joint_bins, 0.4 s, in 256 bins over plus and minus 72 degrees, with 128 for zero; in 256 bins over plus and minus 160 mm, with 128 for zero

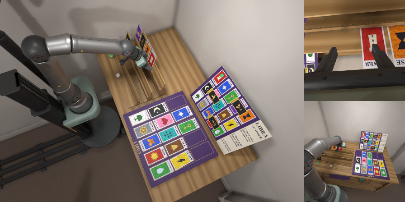R joints -29 0 -34 117 3 33 -6, 524 -37 999, 50 -1 -87, 3 100 0, 72. Torso joints 391. Camera 301 -595 1860, 16 35 -92, 91 -41 0

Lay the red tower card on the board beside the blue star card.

124 132 135 128 119 113 146 166 128
